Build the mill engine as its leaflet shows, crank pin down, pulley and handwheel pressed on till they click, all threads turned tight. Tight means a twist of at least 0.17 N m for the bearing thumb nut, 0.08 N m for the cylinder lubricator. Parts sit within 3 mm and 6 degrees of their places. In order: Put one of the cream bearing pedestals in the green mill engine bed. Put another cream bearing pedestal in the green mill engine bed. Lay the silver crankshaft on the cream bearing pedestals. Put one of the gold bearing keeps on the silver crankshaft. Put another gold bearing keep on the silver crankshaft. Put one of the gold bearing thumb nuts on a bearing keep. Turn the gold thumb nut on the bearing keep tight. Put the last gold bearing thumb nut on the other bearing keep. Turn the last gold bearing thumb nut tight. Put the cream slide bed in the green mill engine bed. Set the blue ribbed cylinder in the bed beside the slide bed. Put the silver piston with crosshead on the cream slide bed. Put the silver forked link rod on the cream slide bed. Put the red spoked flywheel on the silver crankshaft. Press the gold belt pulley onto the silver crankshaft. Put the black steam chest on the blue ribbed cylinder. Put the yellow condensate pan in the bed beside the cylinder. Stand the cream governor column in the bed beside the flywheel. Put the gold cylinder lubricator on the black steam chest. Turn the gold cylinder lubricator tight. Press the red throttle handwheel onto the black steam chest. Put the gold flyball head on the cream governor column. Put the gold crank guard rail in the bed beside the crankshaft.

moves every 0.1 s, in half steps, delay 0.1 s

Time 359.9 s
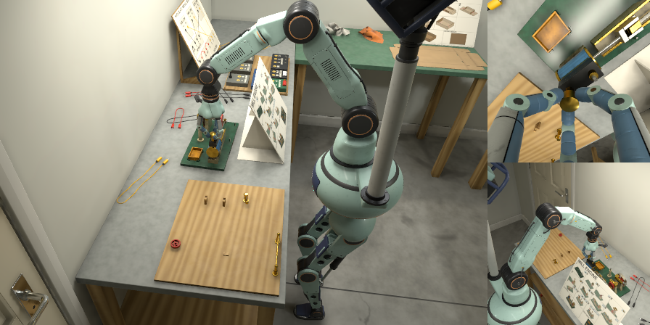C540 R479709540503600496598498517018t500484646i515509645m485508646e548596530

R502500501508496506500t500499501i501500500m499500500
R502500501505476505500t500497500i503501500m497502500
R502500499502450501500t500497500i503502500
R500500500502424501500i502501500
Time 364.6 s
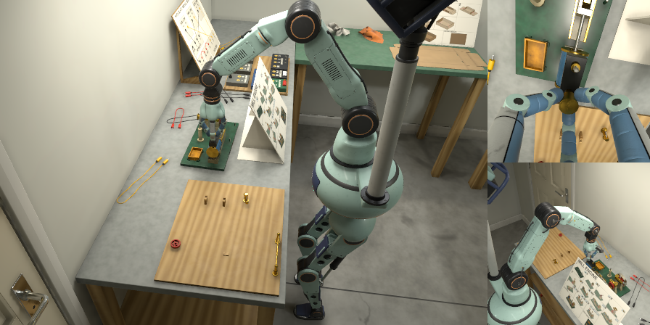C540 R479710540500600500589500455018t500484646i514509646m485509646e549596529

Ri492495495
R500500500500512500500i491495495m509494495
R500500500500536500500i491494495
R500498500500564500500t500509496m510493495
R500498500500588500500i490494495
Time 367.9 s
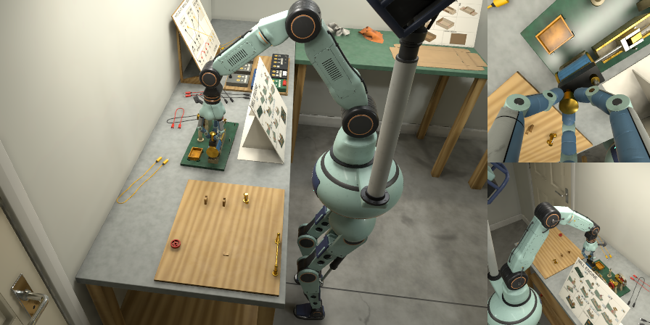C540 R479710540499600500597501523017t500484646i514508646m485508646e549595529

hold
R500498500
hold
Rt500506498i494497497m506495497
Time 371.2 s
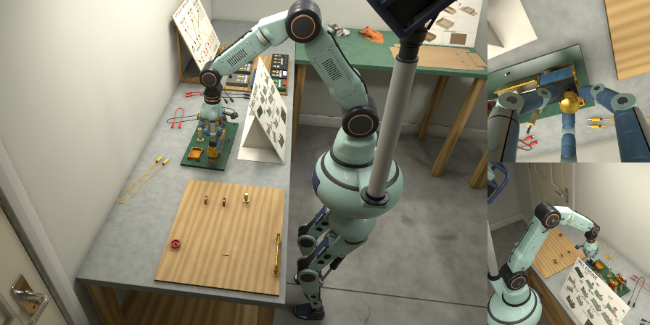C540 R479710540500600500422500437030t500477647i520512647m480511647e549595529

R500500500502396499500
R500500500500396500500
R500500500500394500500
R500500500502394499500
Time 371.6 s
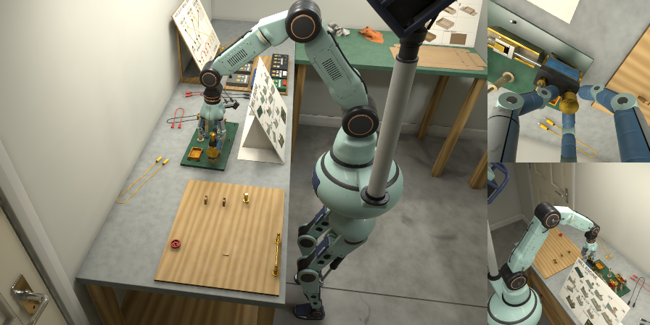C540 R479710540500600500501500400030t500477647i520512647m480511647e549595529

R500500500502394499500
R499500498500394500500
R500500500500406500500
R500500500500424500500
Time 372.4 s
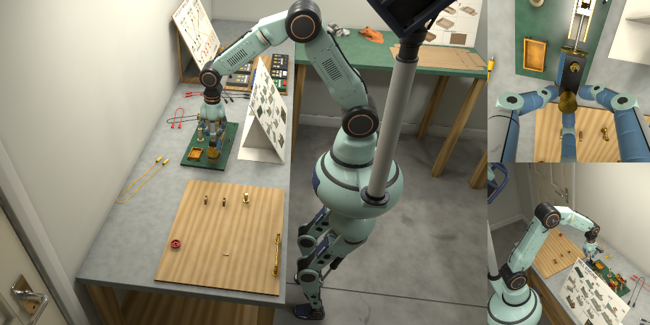C540 R479709540500600500589500455030t500477647i520512647m480511647e549595529

hold
Rt500505500i495497500m504498500
hold
Rt500505500i495497500m505498500
Rt500505500i495497500m505497500
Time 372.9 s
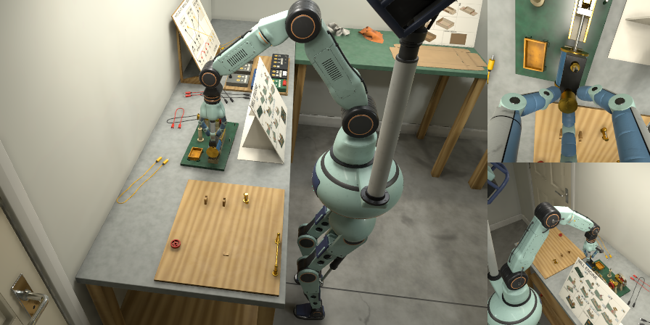C540 R479709540500600500589500455024t500481647i517510647m482510647e549595529

Rt500499500i495497500m505497500
Rt500503499i496497498m504498498
Rt500508496i491495494m509495494
Rt500512495i487493492m513493492
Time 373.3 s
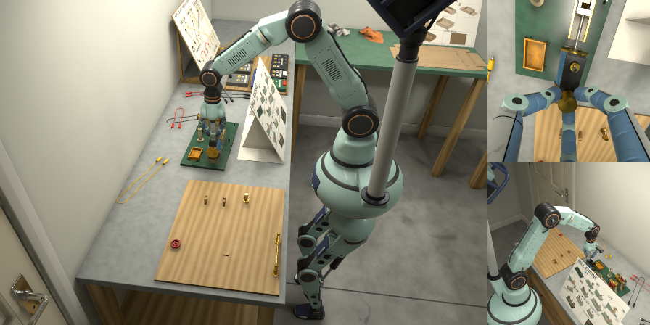C540 R479709540500600500589500455019t500481647i514508647m485509647e549595529

Rt500512494i486493492m513492492
Rt500511495
R500498500500512500500
R500498500500536500500i487492492
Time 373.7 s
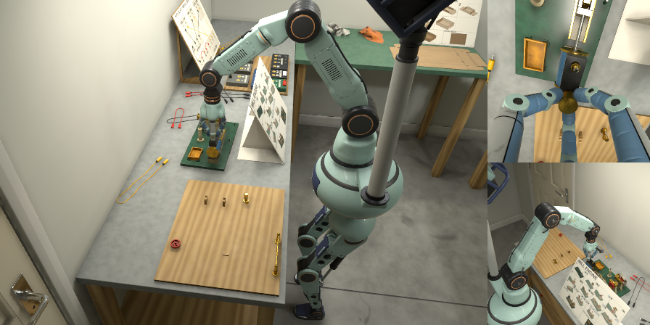C540 R479710540500600500589500454017t500483646i513508647m485509646e549595529

R500500500500564500500
R500500500500588500500
R500500500500600500500
R500500500500604500500
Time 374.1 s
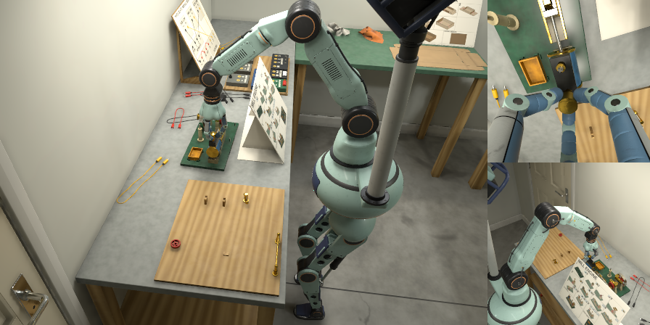C540 R479710540500600500553500415017t500483646i513508646m485508646e549595529

R500500500500606500500
R500500500498604501500
R500500500498604501500
R501498502500604500500
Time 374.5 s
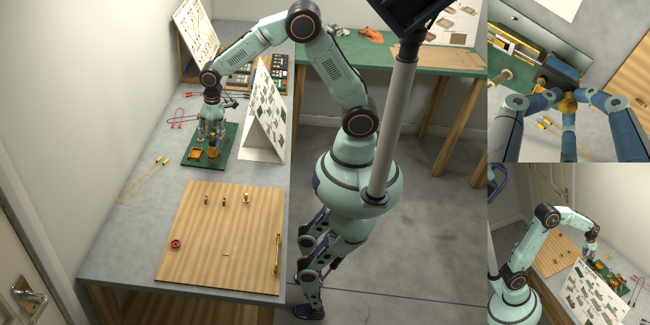C540 R479710540500600500476500403017t500483646i513508646m485509646e549595529

R501498502500606500500
R502500499500606500500
R502500499498606501500
R501500502498604501500
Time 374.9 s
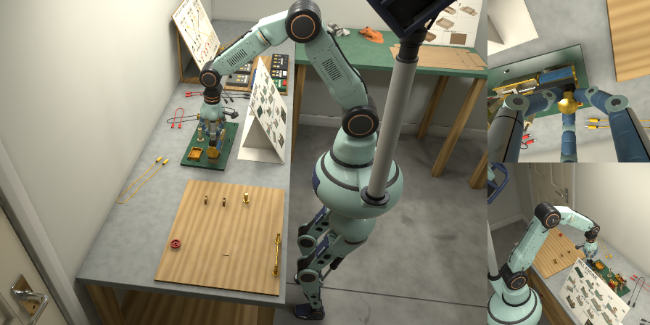C540 R479709540500600500413500450017t500483646i513508646m485509646e549595529

R501500502500606500500
R500500500500604500500
R500500500498606501500
R501500502498606501500
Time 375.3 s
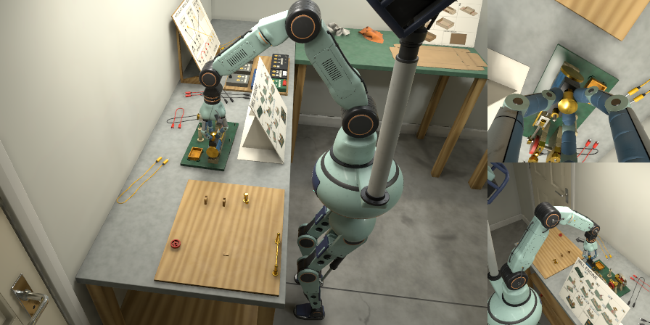C540 R479710540500600500404500527017t500483646i514508646m485509646e549595529

R501500502500606500500
R500500500500604500500
R500500500500606500500
R501498502500606500500
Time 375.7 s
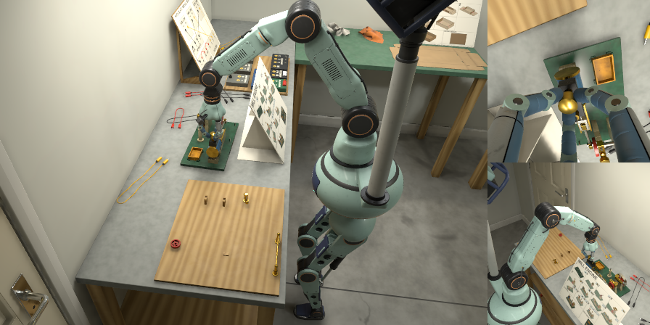C540 R479710540500600500462500592017t500483646i514508646m485509646e549596529

R501498502498604501500
R502498499498606501500
R502500499500606500500
R500500500500604500500
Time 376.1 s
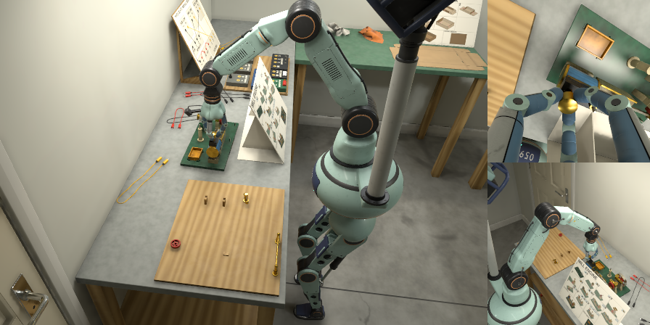C540 R479710540500600499530501595017t500483646i514508646m485509646e549595530

R500500500500604500500
R500498500500606500500
R500498500500594500500
R500500500500576500500
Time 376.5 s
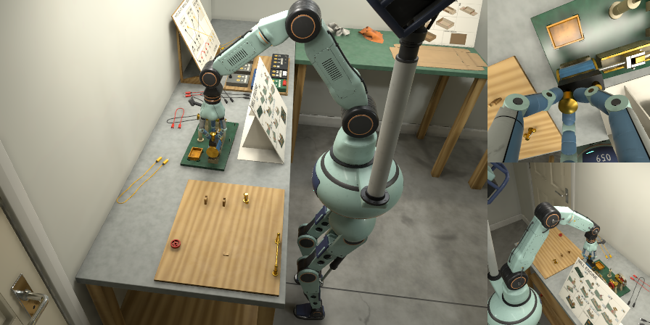C540 R479710540499600500589501546017t500483646i514508646m485509646e549595529

R502500499500550500500
R502498499500522500500
R500498500
hold
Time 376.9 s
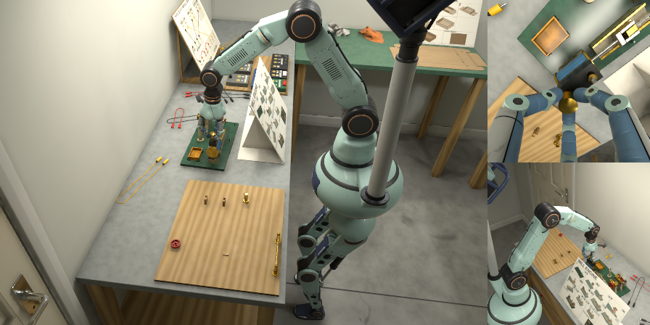C540 R479709540499600500599501517017t500483646i514508646m485509646e549595529

hold
Rt500506498i494496497m506496497
Rt500499500i500499500m501500500
Rt500498500i502501500m498501500
Rt500496500i503502500m497502500
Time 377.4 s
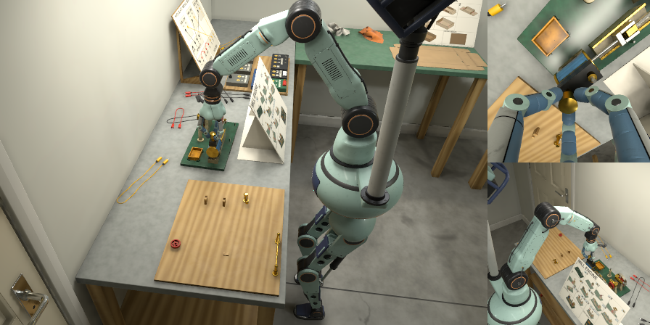C540 R479710540499600500599501517019t500482647i514508647m485509646e549595529

Ri503502499m497502499
Ri503502500m498501500
Rt500499500i503502500m498501500
Rt500499500
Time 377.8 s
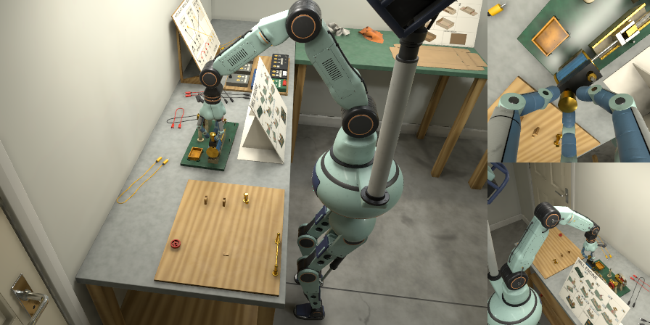C540 R479709540499600500599501517026t500478647i518510646m482511646e549595529

R500500500500486500500
R500500500500464500500
R500500500500440500500
R500500500500418500500
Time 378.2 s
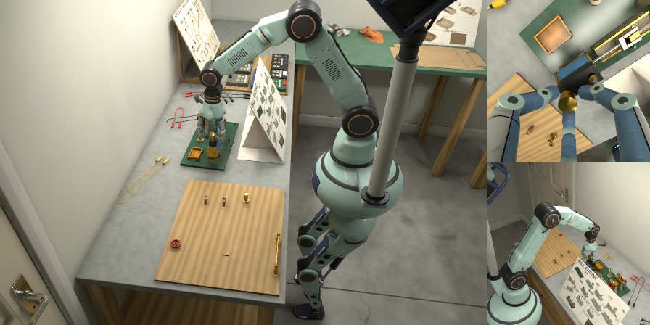C540 R479709540499600500596501530029t500477647i520511646m481511646e549595529

R500500500500404500500
R500500500502400499500
R500500500502400499500
R500500500500400500500
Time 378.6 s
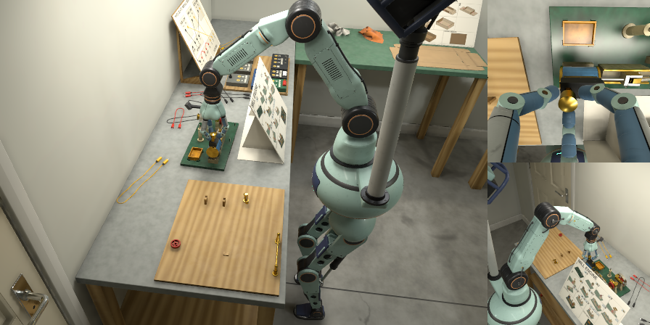C540 R479709540500600500555500584030t500477647i520511646m481511646e549595529

R500500500500400500500
R500500500500400500500
R500500500500400500500
R500500500500400500500
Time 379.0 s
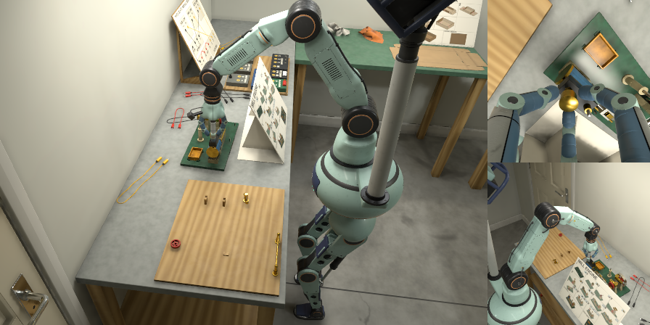C540 R479709540500600500482500598030t500477647i520511646m481511646e549595529

R500500500502398499500
R500500500502398499500
R500500500500400500500
R500500500500400500500
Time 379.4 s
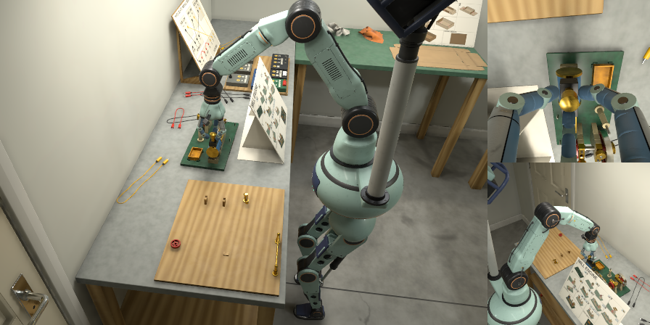C540 R479709540500600500419500558030t500477647i520511646m481511646e549595529

R500500500500410500500
R500500500500430500500
R500500500502454499500
R500500500502478499500
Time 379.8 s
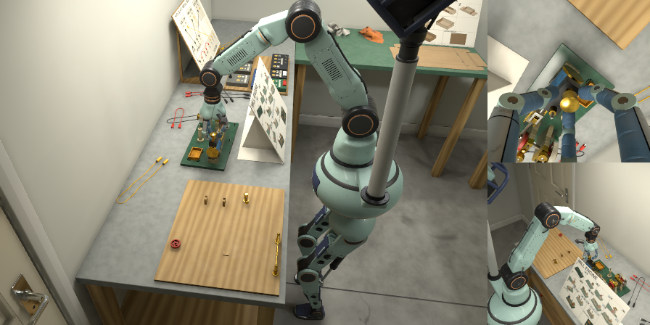C540 R479709540500600500400500496030t500477647i520511646m481511646e549595529

hold
hold
Rt500505500i496498501m503498501
hold
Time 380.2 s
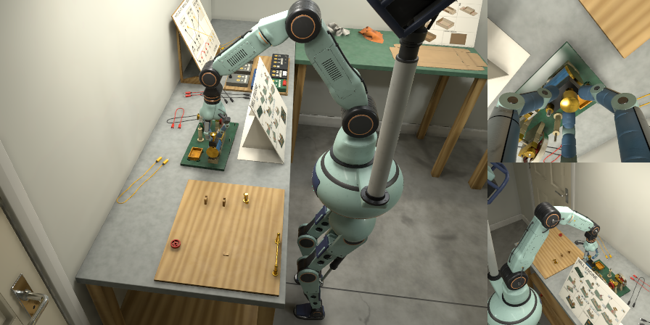C540 R479709540500600500401500486029t500478647i520511646m481511646e549595529

Rt500505500i496497500m504498500
Rt500505500i494497500m505497500
Rt500505500i498499499m505497500
Rt500502499i496498498m503498499
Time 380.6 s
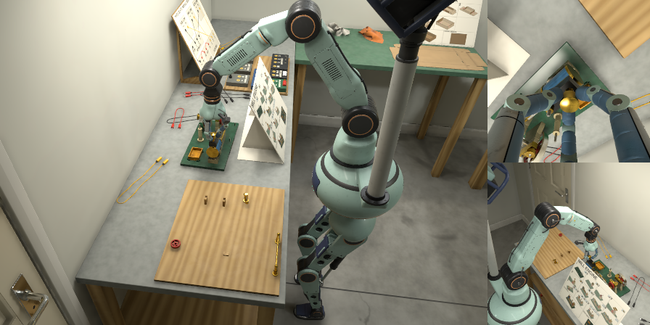C540 R479709540500600500401500486020t500483647i516509648m484509647e549595529

Rt500506497i491494495m508495495
Rt500508495i488493493m510494493
Ri488493494m510494494
hold
R500500500500504500500i490494495m509495495
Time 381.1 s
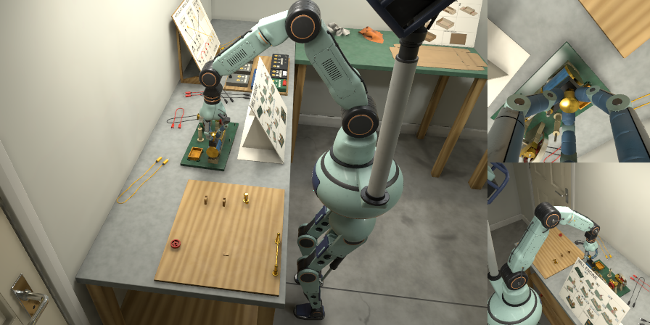C540 R479710540500600500401500486018t500484646i515509647m485508646e549595529

R500500500500522500500
R500498500498542501500
R500498500498564501500
R500500500500580500500
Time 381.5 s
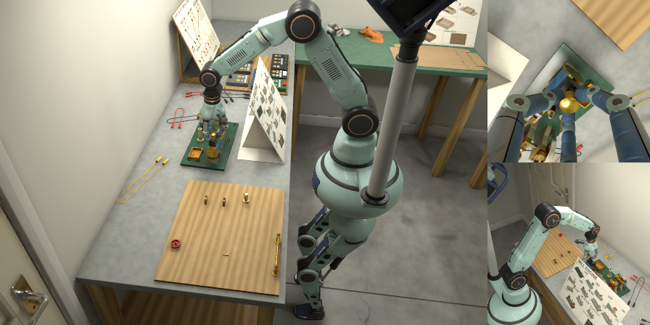C540 R479710540500600500400500503018t500484646i515509647m485508646e549595529

R500500500500588500500
R500498500500586500500t500509496i488493494m512494494
R501498502500572500500t500510496i486492493m513493494
R500500500500554500500t500510495i485492492m513493493
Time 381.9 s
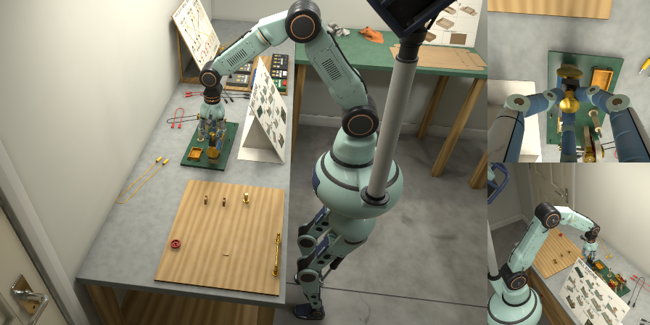C540 R479710540500600500425500566018t500484646i515509647m485509646e549595529

R500500500500530500500t500509496i487493494m511494494
Rt500507497i489494495m509495496
hold
hold
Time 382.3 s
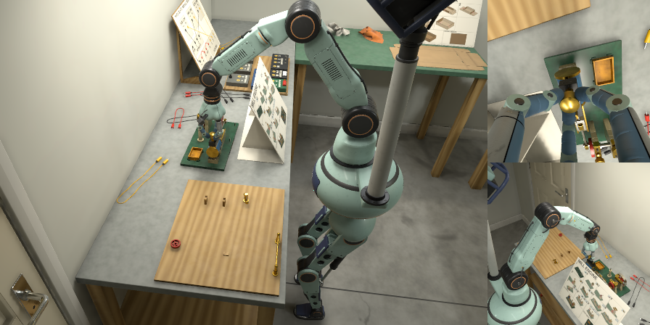C540 R479710540500600500439500580018t500484646i515509647m485509646e549596529

R502502501t500511495i485492492m513493493
R502506501500502500500i484491491m515492491
R500506500500512500500t500513494i482491490m515491491
R500504500500520500500t500514493i480490489m517490490
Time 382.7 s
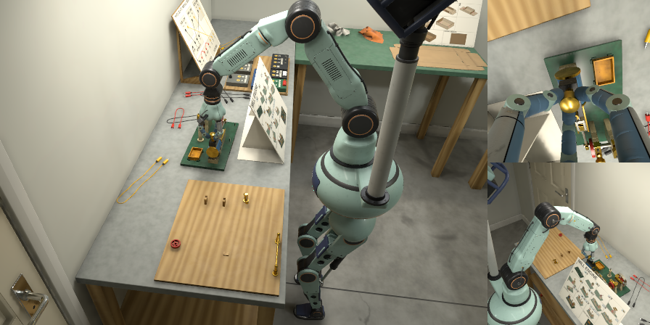C540 R479710540500600500441500581017t500484646i516508647m486508646e549596529

R501504502500524500500t500516492i478489488m519489489
R501504502500526500500t500517491i478488486m520489488
R501504502500526500500
R501504502500526500500
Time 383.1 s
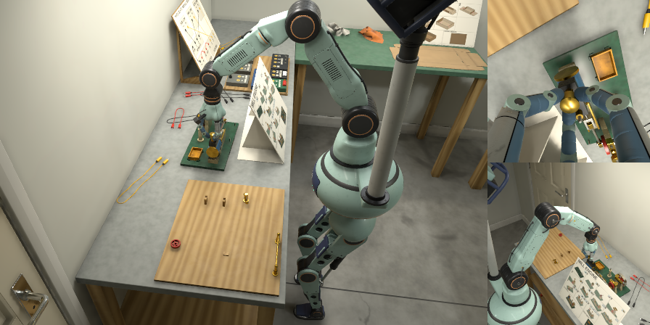C540 R479710540500600500456500590017t500485646i515508646m486508646e549596529

R501502502500526500500
R501502502500526500500
R501504502500526500500
R501504502500526500500
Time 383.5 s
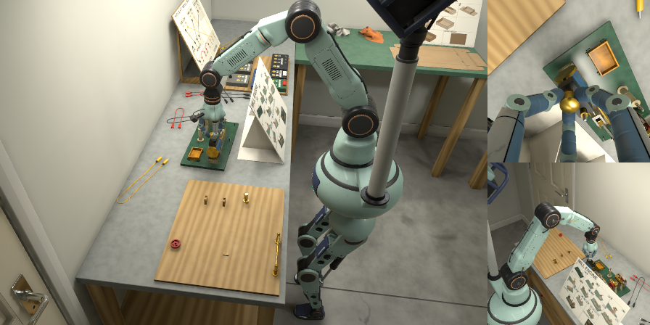C540 R479710540500600500475500597017t500485646i515508646m486508646e549596529

R501502502500526500500
R501502502499526498500
R501504502500526500500
R501504502500526500500
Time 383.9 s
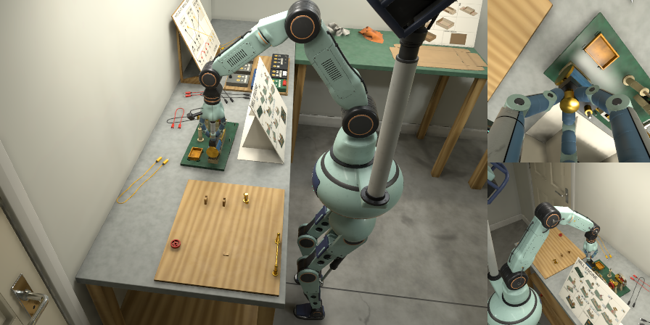C540 R479710540500600500494500600017t500484646i515508646m486508646e549596529

R501502502500526500500
R501502502500526500500
R501502502500526500500i478490487m519489488
R501502502500526500500
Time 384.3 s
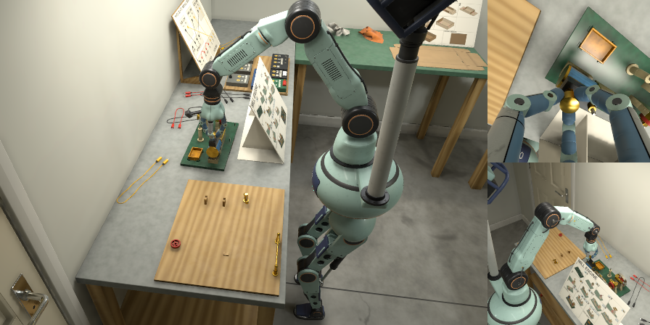C540 R479710540500600500513500599017t500484646i515508646m486508646e549596529

R502502501500526500500
R502502501500526500500
R501502502500526500500
R501504502500526500500
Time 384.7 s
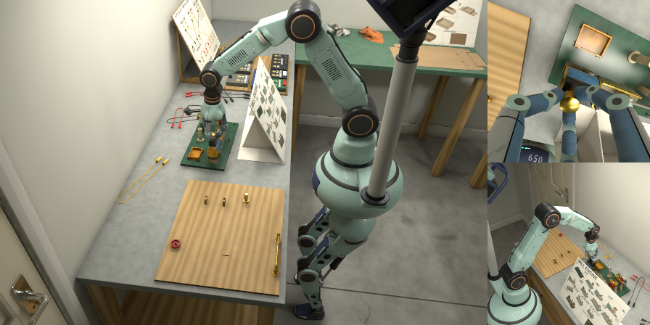C540 R479710540499600500532500595017t500485646i516507646m487509646e549595529

R502504501500520500500
R503502503499512498500
R503502503499510498500i475492487m517487489
R500500500501498502500
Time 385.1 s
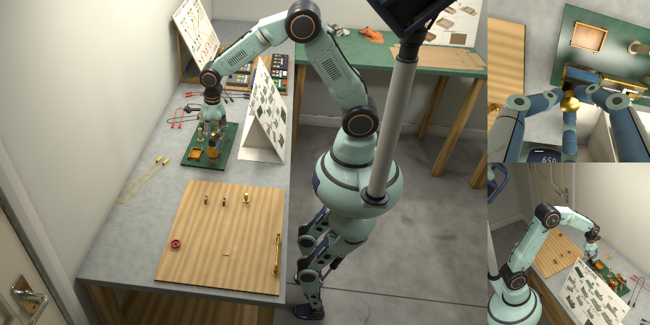C540 R479710540500600500543501590017t500484646i517507646m487509645e549596529

hold
hold
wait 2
R501502502499504498500
R501504502499508498500
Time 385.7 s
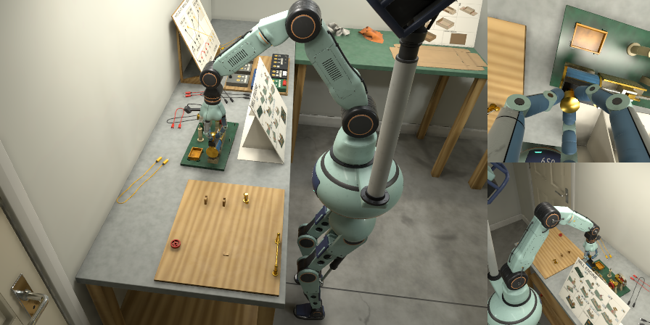C540 R479710540499600500542501591017t500485646i516508646m487508646e549595529

R500502500500510500500
R502502501500510500500
Rt501517491i475493486
hold
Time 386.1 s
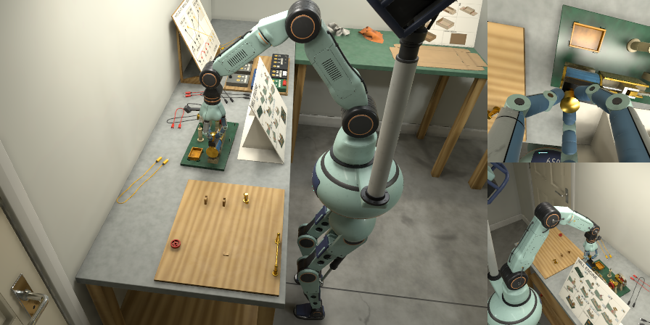C540 R479710540499600500547501588017t500485646i516507646m487509646e549595529

R501502502500502500500
Rt501517491i474493486m516486489
R500500500500500500500
hold
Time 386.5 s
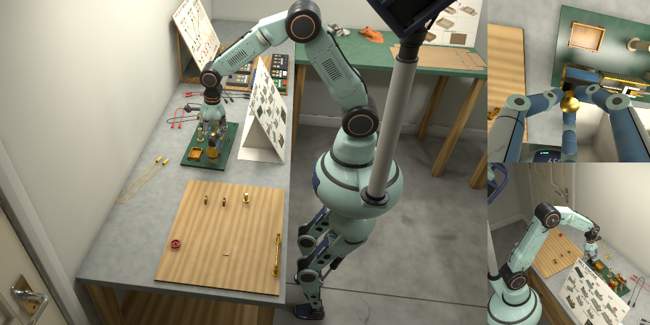C540 R479710540499600500548501588017t500485646i516507646m487508646e549595529

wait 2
Rt501514493i478493489m514488491
Rt500506497i490498496m506495497
Rt500499500i501500500m499500500
Rt500497500i502501500m498501500
Rt500496500i503502500m496502500
Rt500493500i504504500m494503500
